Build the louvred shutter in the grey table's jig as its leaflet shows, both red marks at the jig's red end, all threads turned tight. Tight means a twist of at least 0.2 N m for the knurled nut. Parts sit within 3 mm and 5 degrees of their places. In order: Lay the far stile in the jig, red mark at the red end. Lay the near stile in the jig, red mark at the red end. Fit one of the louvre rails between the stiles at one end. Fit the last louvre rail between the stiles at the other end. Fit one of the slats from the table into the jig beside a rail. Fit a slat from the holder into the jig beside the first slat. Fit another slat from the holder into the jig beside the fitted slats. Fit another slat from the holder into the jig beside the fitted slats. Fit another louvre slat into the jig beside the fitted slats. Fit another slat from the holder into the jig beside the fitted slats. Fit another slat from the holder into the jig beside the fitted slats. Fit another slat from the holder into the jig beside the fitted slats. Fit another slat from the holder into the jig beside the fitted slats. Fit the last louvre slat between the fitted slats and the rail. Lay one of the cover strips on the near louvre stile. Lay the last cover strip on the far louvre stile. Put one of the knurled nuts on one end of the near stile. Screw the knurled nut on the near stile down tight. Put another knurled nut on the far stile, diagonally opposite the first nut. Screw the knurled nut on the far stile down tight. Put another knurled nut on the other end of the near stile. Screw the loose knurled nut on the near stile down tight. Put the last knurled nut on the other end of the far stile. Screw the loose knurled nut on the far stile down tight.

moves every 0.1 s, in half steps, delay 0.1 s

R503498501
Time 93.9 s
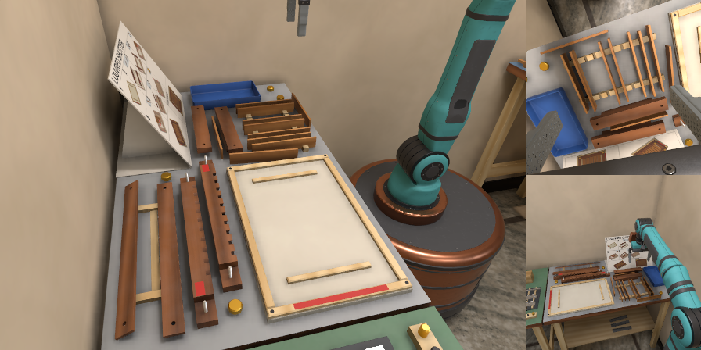C538 R524578498500600500517500401110

R499502491500504500500
R493510478500508500493
R482520459500514500500
R473530441500522500494
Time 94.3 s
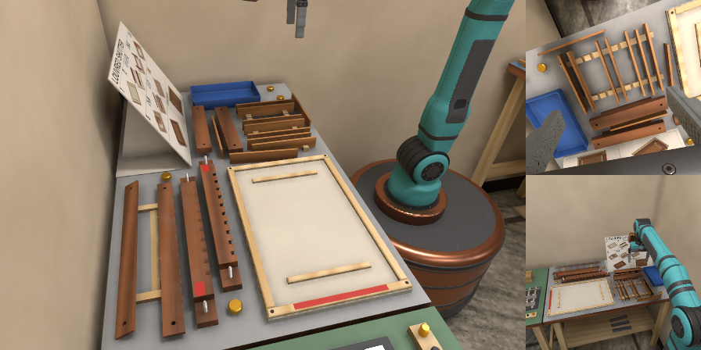C538 R523579495500600500513500401103

R466540424500528500500
R460548411500534500493
R457550404498536501500
R456550402498538501494
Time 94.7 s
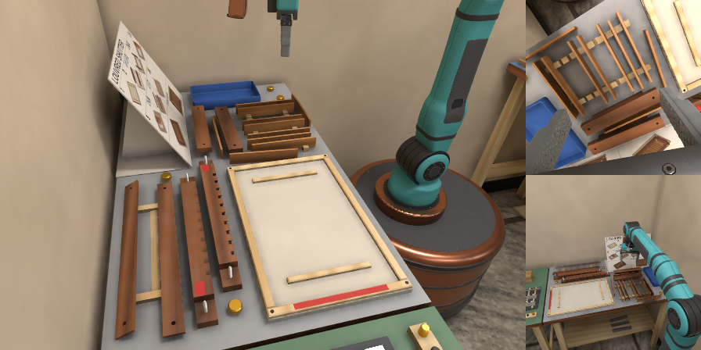C538 R516587481501600501494501400090

R456550402498536501500
R456552402498536501493
R456552402498536501500
R456552402500538500493
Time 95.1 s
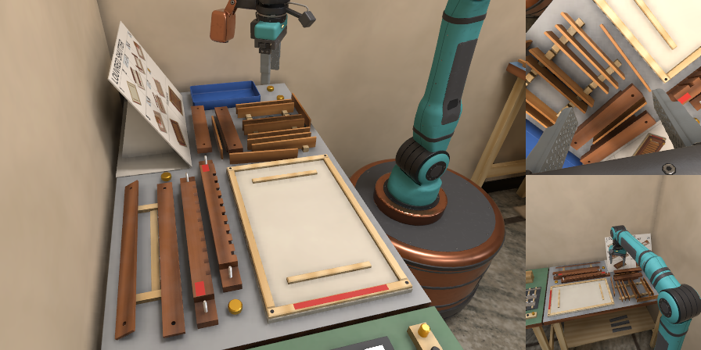C538 R507597462500600500470500404077

R456552402500538500500
R456552402498536501494
R456552402498536501500
R455550405498536501493
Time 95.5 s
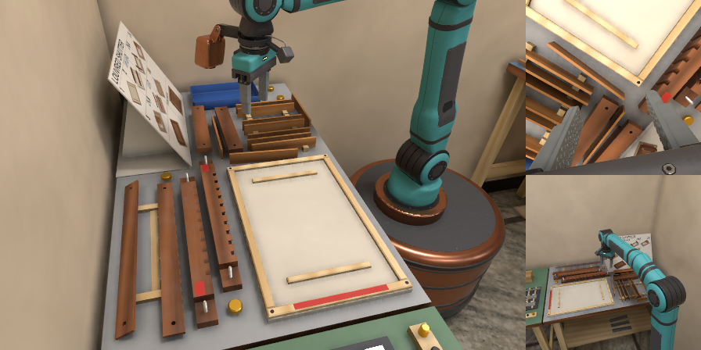C538 R498608444500600500448500415064

R454552403498538501500
R455550405498538501494
R456550402500536500500
R454550403500536500493
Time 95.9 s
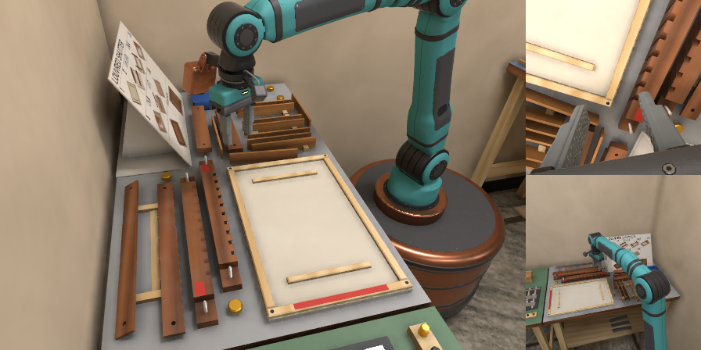C538 R489618425500600500429500430051

R454552403498536501500
R455552405498538501500
R457550404498536501500
R455550405498536501500
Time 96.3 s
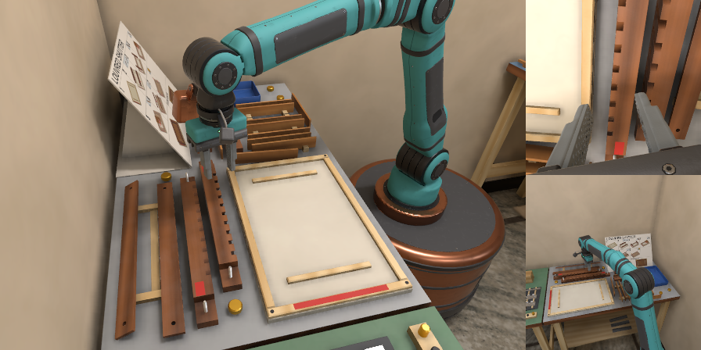C538 R480628406500600501414500449044

R457548408498534501500
R461544417500532500500
R470536434500526500500
R480528456498518501500
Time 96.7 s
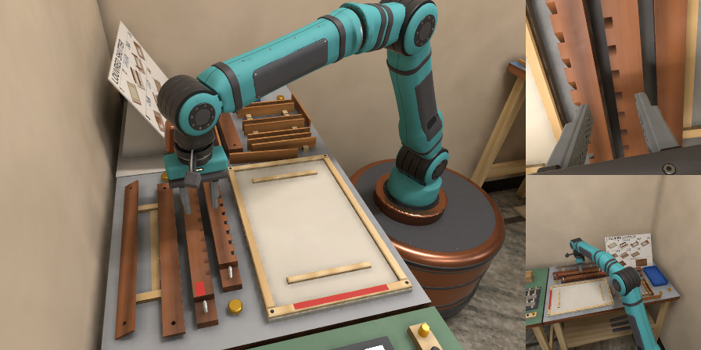C538 R472637389500600501405500469044

R490516478498510501500
R497506492
hold
hold
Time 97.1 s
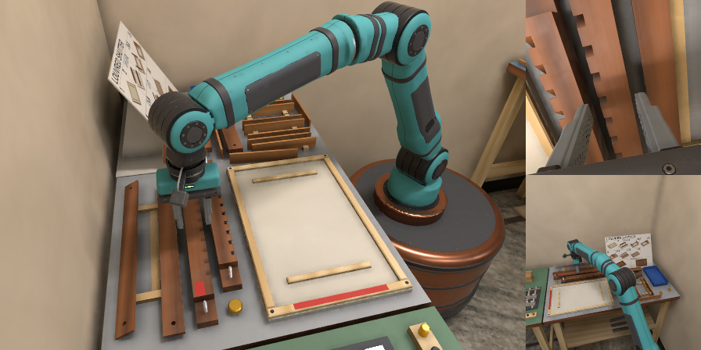C538 R470641385500600501403500475044

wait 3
R502494503
hold
R502494503
R502496503
hold
hold
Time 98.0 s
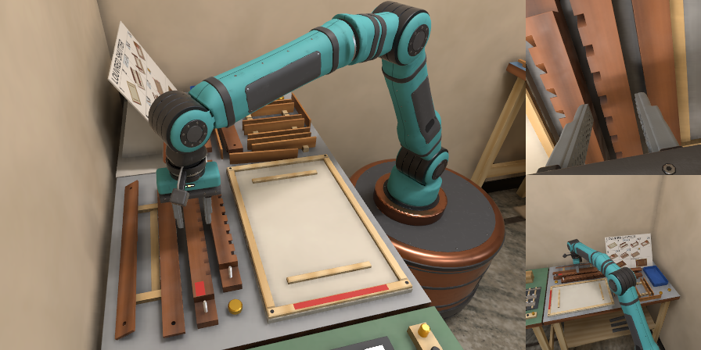C538 R470640385500600501403500475044

R501504502
R499512503
R499522503
R499526503497500499500
R501526502
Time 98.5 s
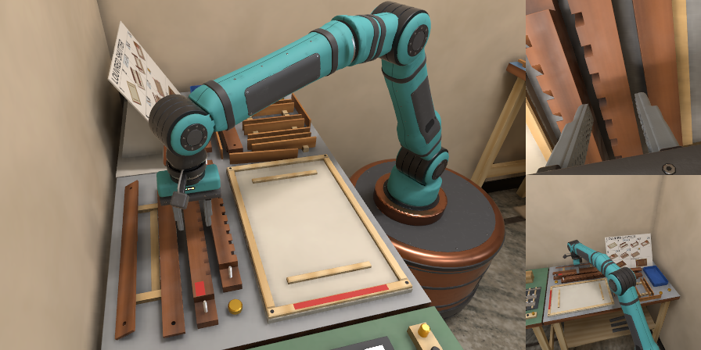C538 R470643385500600501403500475044

R501524502
R501522502
R501520502
hold
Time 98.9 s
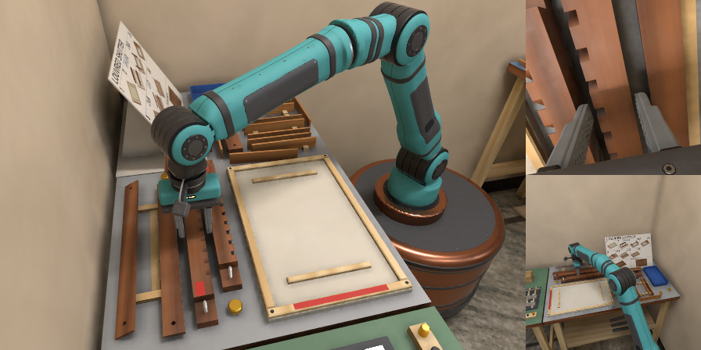C538 R470648385500600500403500475044

R501502502
hold
R501498502500500500460
R501498502500500500460
R501496502500500500460
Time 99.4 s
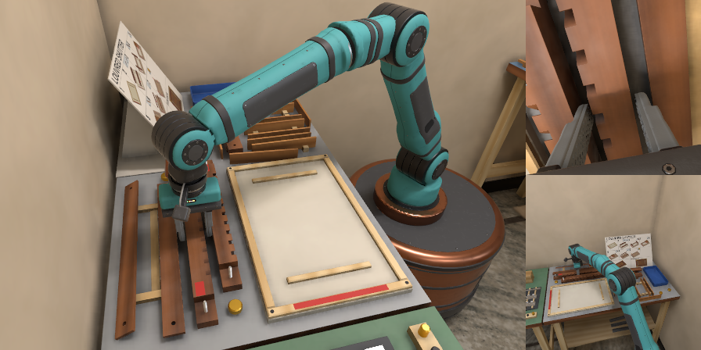C538 R470650385500600500403500475044

R501496502500500500490
R501488502500500500490
R502472503500500500490
R508446504
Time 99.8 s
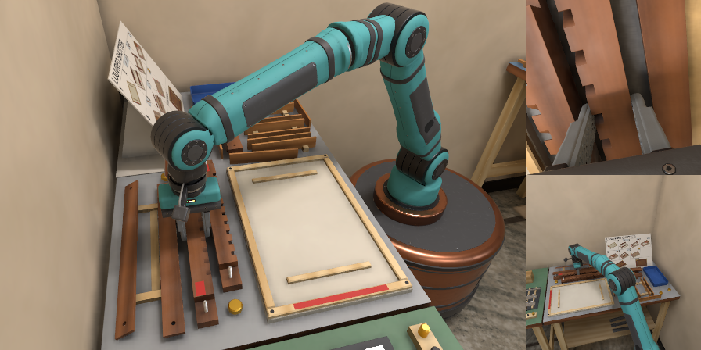C538 R470650385501600500403500475036

R516420506
R539412512
R574422520
R601452528
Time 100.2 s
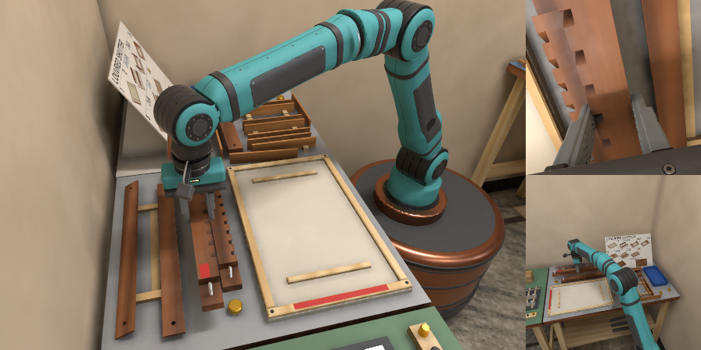C538 R474637386500600500403500475036

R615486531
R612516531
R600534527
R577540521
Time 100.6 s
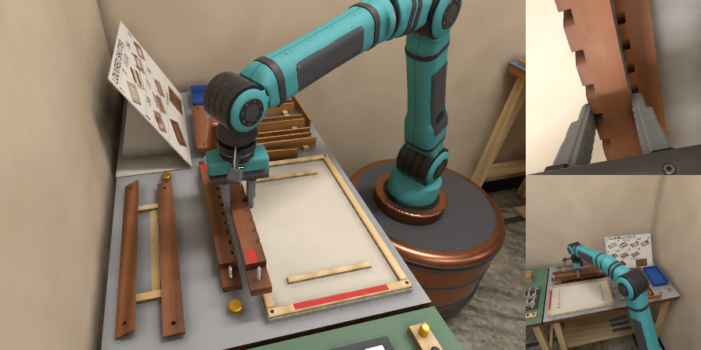C538 R495636391500600500403500475036

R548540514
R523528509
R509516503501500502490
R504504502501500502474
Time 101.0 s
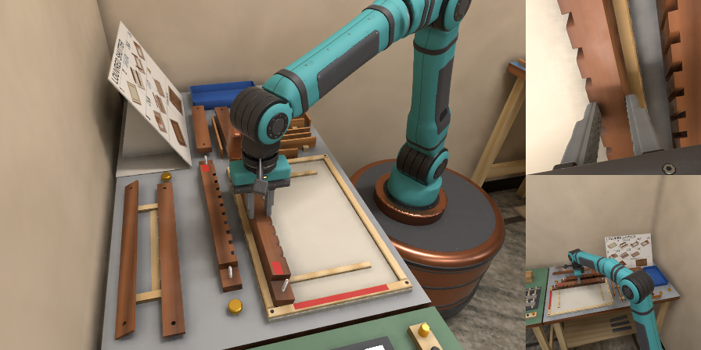C538 R503643394500600500403500475026

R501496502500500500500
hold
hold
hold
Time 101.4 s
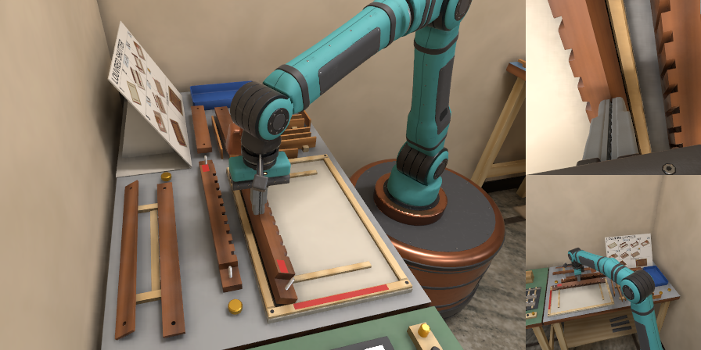C538 R502640394499600499403499476000

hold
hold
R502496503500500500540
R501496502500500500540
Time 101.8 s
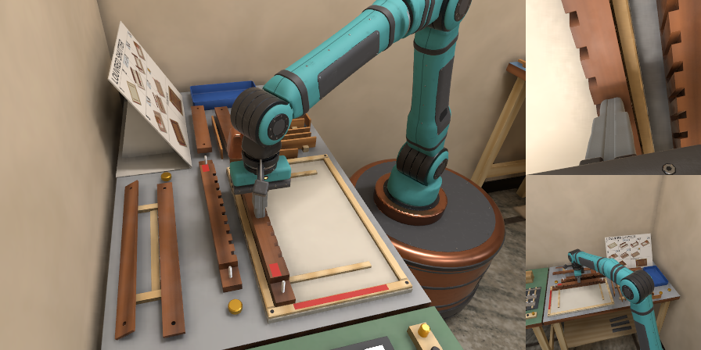C538 R503642393500600500403500475000

R501496502500500500540
R501496502
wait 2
R501498502
R501504502
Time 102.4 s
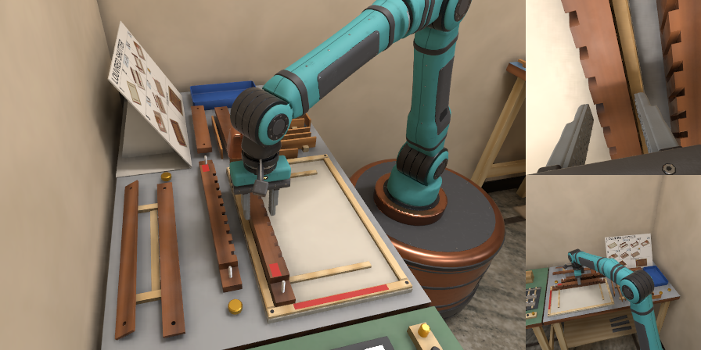C538 R503643394500600500403500475043

R501510502499500498500
R502514503
R502516503
R501514502
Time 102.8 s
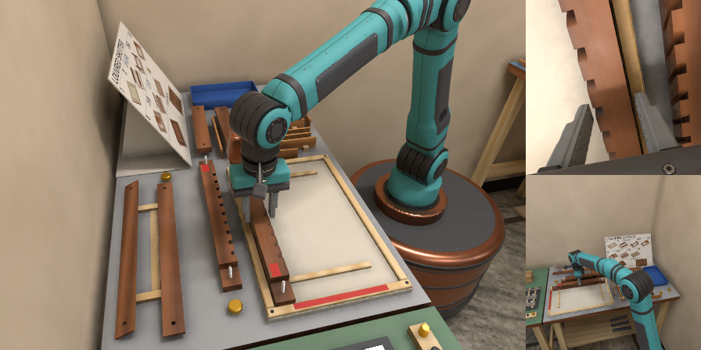C538 R503645394501600500403501475043

R501512502
hold
hold
hold
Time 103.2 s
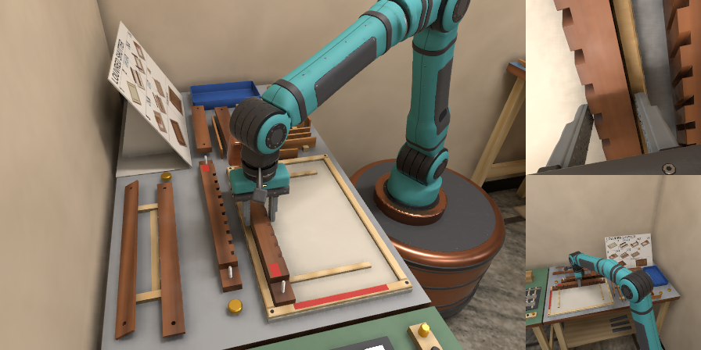C538 R503647394501600500403501475043

R501496502500500500460
R501498502500500500460
R501498502500500500464
hold
hold
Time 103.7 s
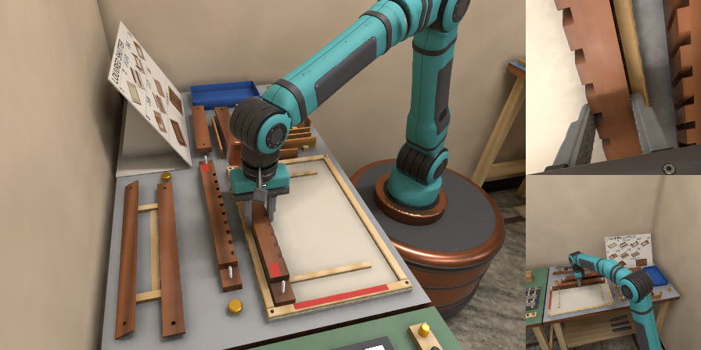C538 R503647394501600500403501475036

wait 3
R501500502500500500510
R501500502500500500508
R501498502
hold
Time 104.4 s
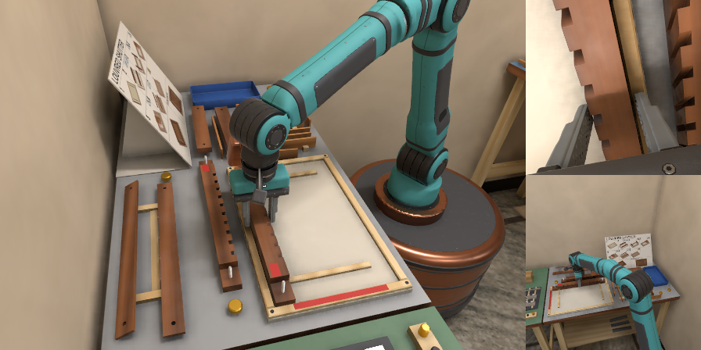C538 R503648394501600500403501475044

R501490502
R501476502
R496456505
R482434509
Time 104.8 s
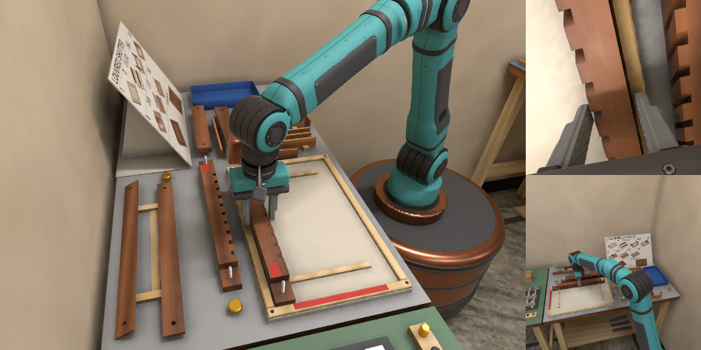C538 R503645394501600500403501475044

R459428518
R428442529
R410472539501498502500
R409510540
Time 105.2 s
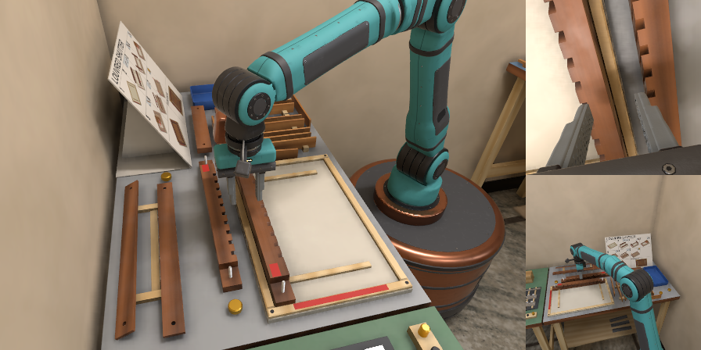C538 R494634397501600500403501475044

R423530532499500503504
R445538522
R468526514
R487514509
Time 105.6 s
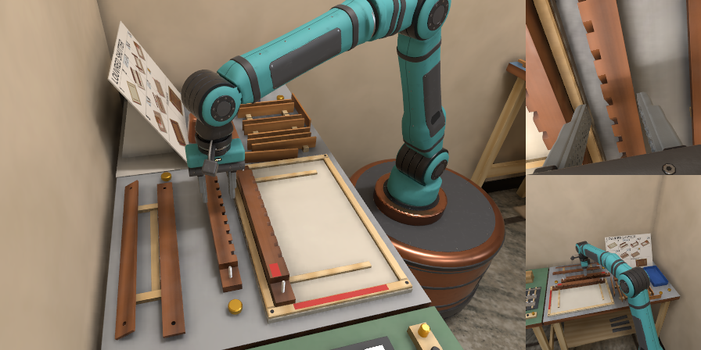C538 R480640402500600500403500475048

hold
hold
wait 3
R501504502
R502512503
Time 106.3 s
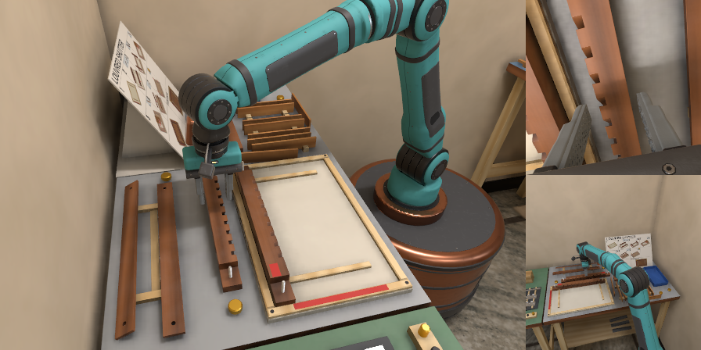C538 R479641403500600500403500475048

R502522503
R502524503
R501526502
R501524502
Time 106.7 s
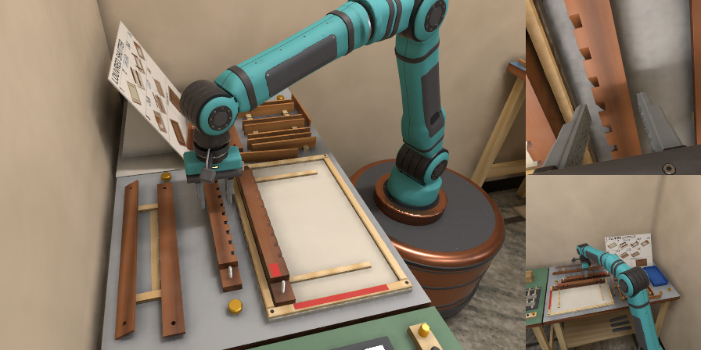C538 R479645403500600500403500475048

R501522502
R501518502
R501510502
R501504502500498500460
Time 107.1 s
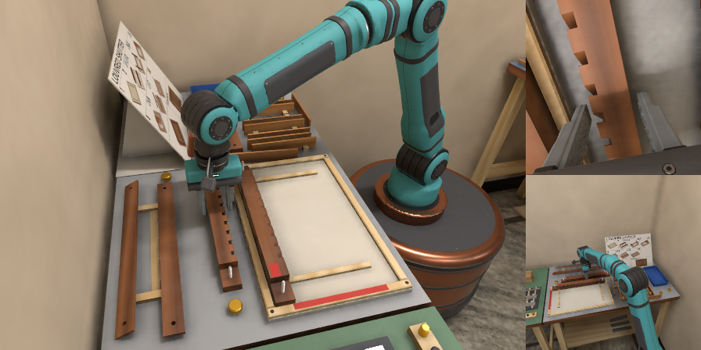C538 R479649403500600500403500475048

R502498503500498500460
R501498502500500500460
R501496502500500500490
R501494502500500500490
R503480501500500500490
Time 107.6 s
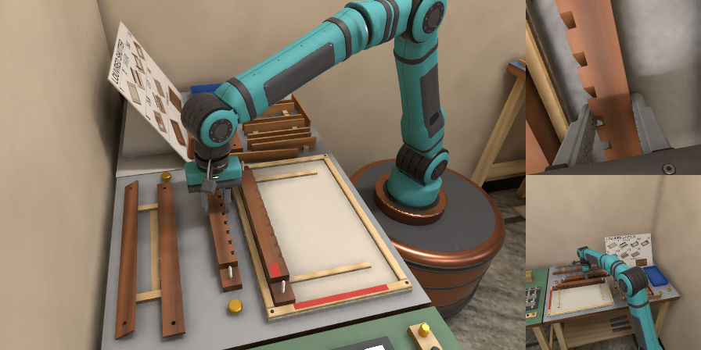C538 R479650403500600500403500474036

R506458501
R517430503
R529412504500496500500
R537422504500474500500
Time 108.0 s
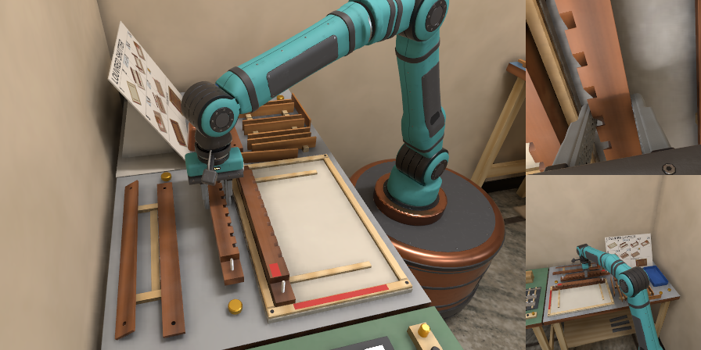C538 R480642403500600500403500474036

R537444504500450500500
R538464503500434500500
R544468504500428500500
R553470503500428500500
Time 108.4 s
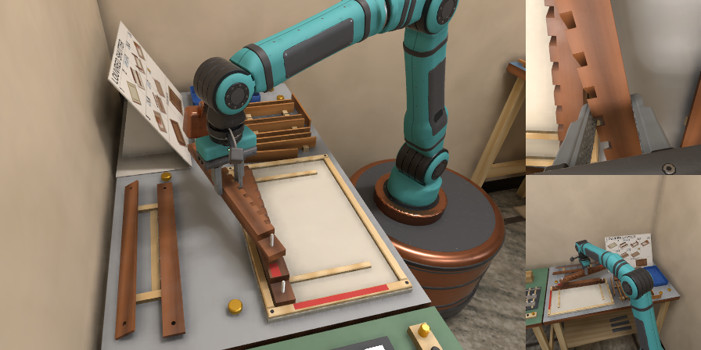C538 R487633403500600500417500444036

R558470504500428500500
R561472505500430500500
R564472505500428500500
R564474505499428498500
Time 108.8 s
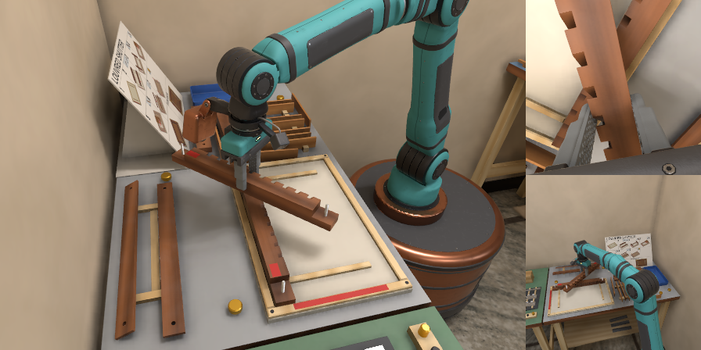C538 R498628404500600501452500412036

R564478505499428498500
R561484505497428499500
R563488504498428501500
R563492504500428500500
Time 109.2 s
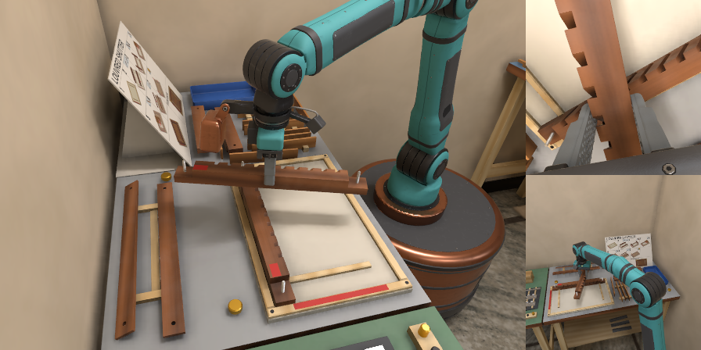C538 R510625404500600500499500400036

R562496506500428500500
R561502505499426498500
R562506506499426498500
R561512505500428500500
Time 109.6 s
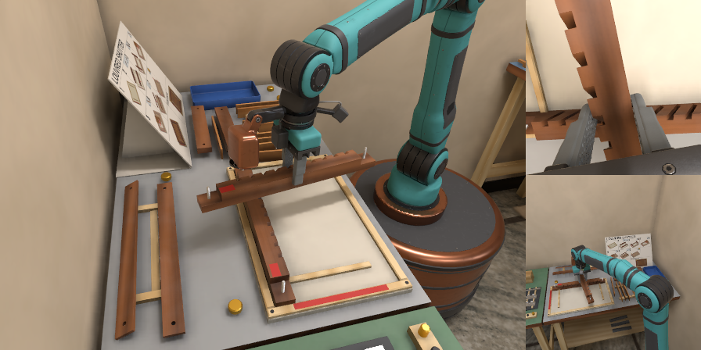C538 R521626405500600500546500411036

R563516504500428500500
R564520505500428500500
R562524506499428498500
R562524506499428498500
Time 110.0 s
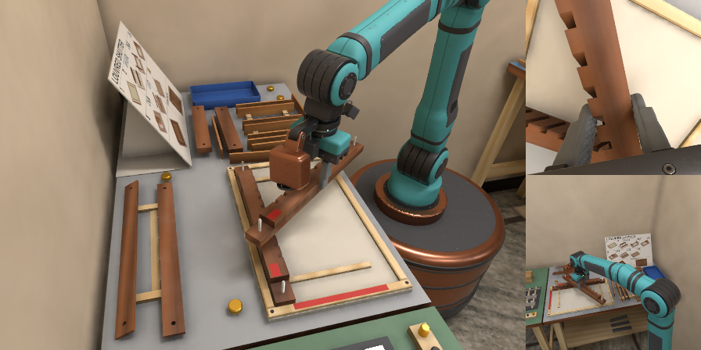C538 R533630405500600500582500443036

R563526504499428498500
R563528504500428500500
R561528505500428500500
R557526505500432500500
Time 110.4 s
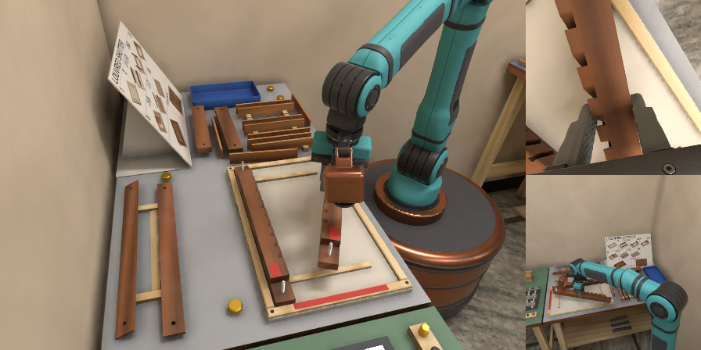C538 R544636406500600500599500488036

R551522504499440498500
R537524504499460498500
R519526504499480498500
R508518502
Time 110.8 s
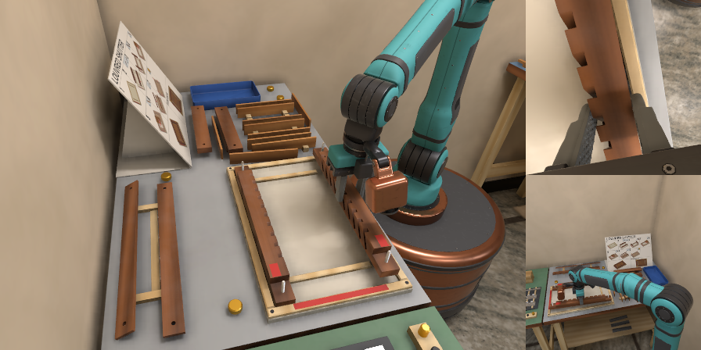C538 R552641406500600500597500523036

hold
hold
hold
R499496503501498502500
R499498503
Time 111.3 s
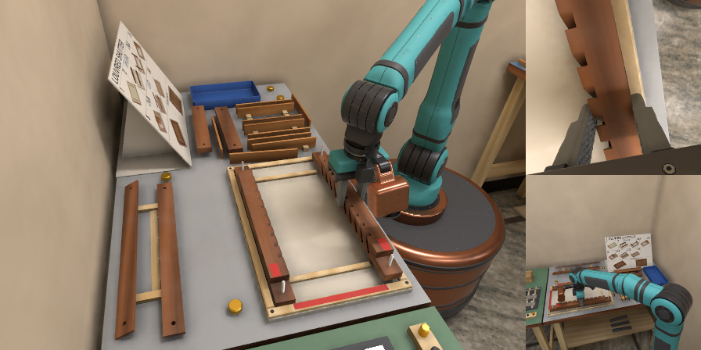C538 R553644406501600500597499524036

R501500502
R501504502
R501504502
R501506502
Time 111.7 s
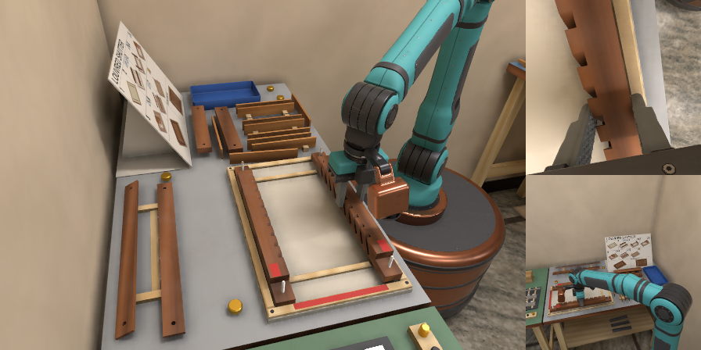C538 R553645406500600500597500525036

R501504502
R501506502
R501504502
R501504502
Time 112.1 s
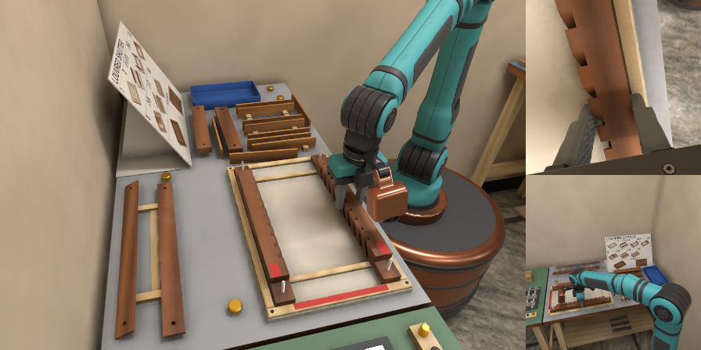C538 R553646406500600500597500525036

hold
hold
R502496503500498500500
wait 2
R501498502500500500510
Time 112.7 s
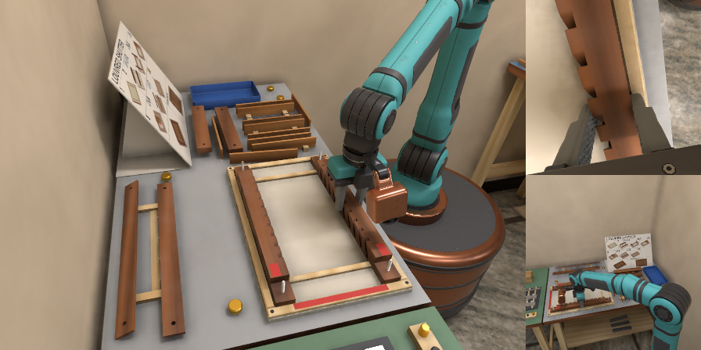C538 R553647406500600500597500525036

R501498502500500500508
hold
hold
R501494502
R501480502
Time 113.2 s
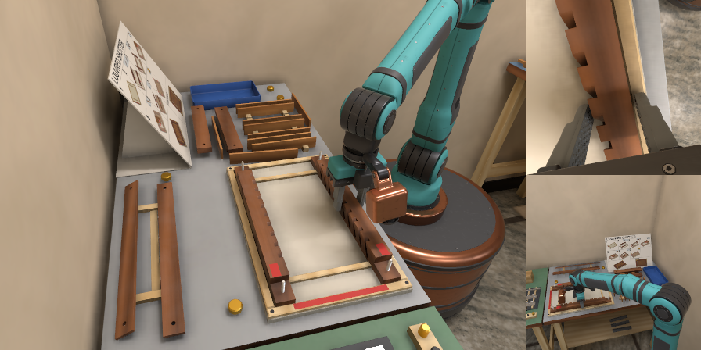C538 R553647406500600500597500525044

R499462506
R485444517
R465438533
R440450555
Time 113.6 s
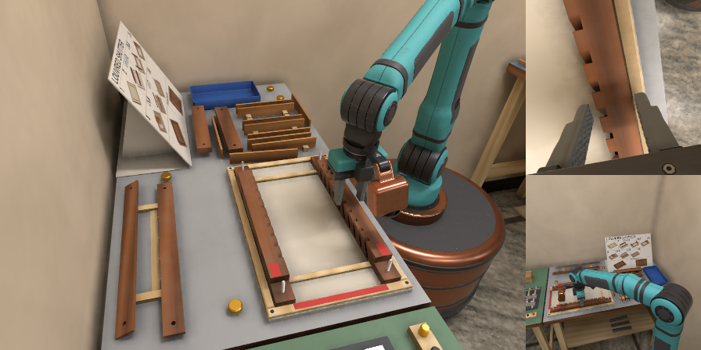C538 R552642407500600500597500525044

R419468574
R410482585
R407486587500502500504
R405486585
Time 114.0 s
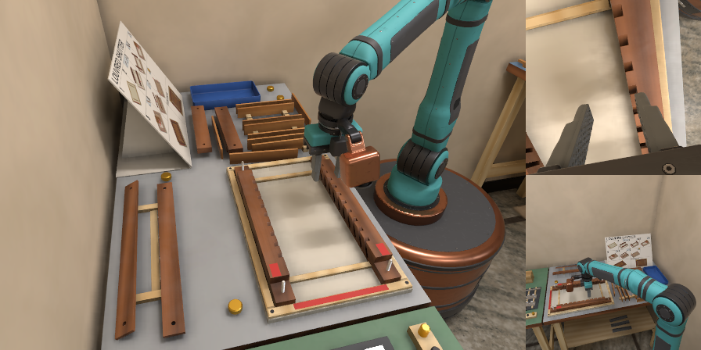C538 R538635419501600500597499525044

R405488585
R405490585
R405492588
R405496588
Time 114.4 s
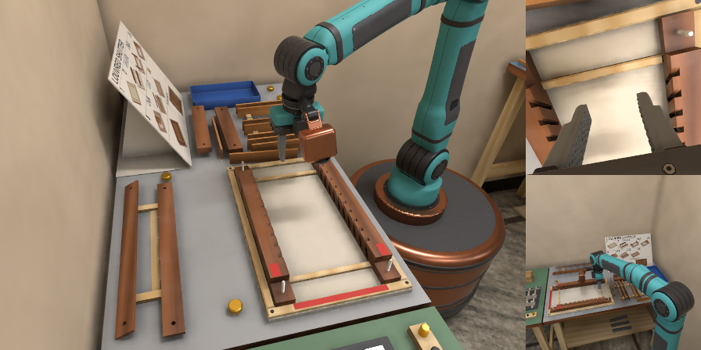C538 R521633435501600499597499525048

R405500588
R405502585501502502500
R405504585
R405506585
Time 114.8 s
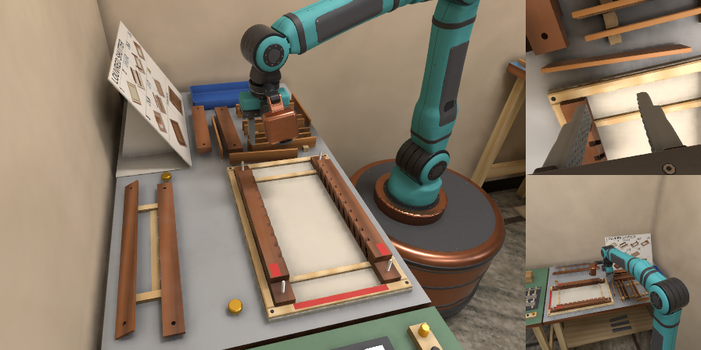C538 R503633451501600499597499524048

R404510586
R404514586
R405516585
R405518585501502502500
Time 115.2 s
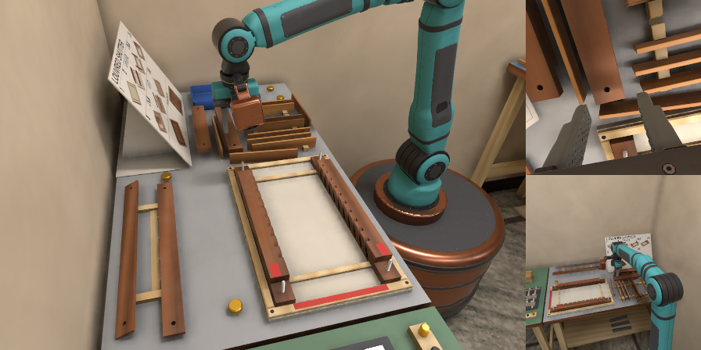C538 R485635466501600499597499524048

R407516584
R413516578
R422514570
R440514555
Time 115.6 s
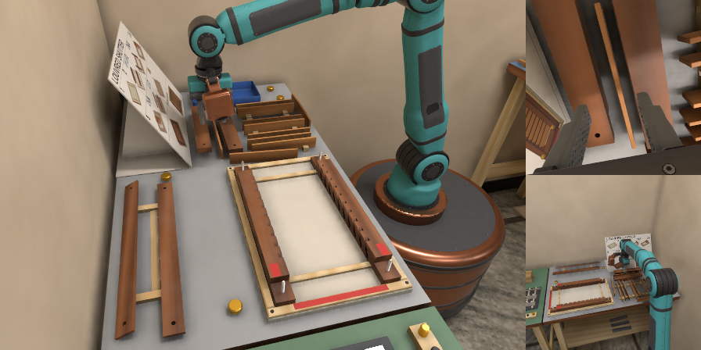C538 R467638482501600499597499523048

R460512537
R482508519
hold
hold
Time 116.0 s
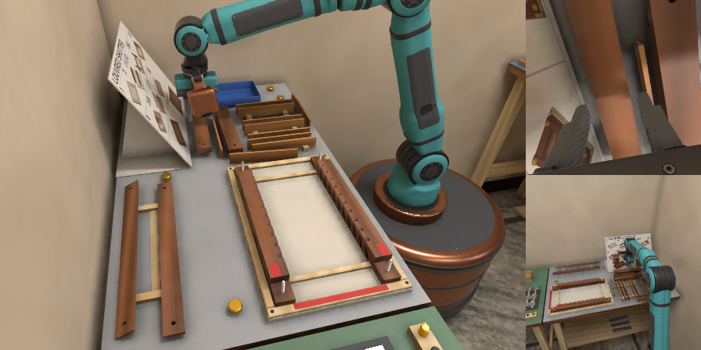C538 R458641490501600499597499523048

hold
hold
R502498499
R501498497
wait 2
